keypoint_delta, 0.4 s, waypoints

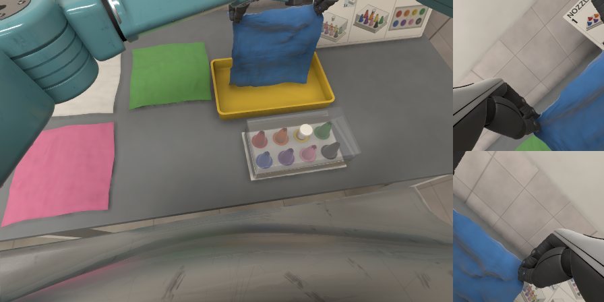R 222 335 526, -4 97 25, -13 -26 96, 0, tips 14 42 125, 21 46 124, 6 52 126. L 23 333 499, -3 96 26, 13 26 -96, 0, tips 16 -38 125, 22 -50 125, 5 -44 124. Base. Head -9 66. Camera 546, 0 91 41, 100 0 0

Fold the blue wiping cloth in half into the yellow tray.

R498469517497496517497493516t506533483i497481490m499488493 L497470518499498512498492519t503466483i496523488m500509495 B500500500 E500500
